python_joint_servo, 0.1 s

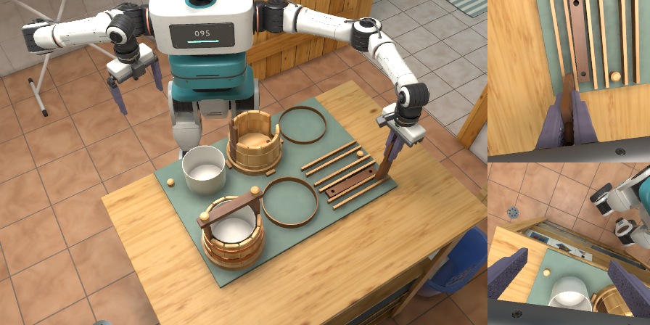R joints 115 49 -81 118 -61 106 31, 340 -190 279, 0 0 -100, -69 73 0, 128. L joints 104 63 -99 54 -86 96 -70, 498 574 158, 0 0 -100, -87 -49 0, 11. Torso joints 386. Base. Camera 1320 127 1282, -58 -1 -81, 2 100 -2
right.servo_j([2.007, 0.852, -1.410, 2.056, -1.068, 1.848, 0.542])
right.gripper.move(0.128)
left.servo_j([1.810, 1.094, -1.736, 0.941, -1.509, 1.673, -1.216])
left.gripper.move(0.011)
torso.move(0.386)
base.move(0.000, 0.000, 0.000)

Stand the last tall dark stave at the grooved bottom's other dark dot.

left.servo_j([1.830, 1.085, -1.731, 0.926, -1.516, 1.701, -1.221])
left.gripper.move(0.000)
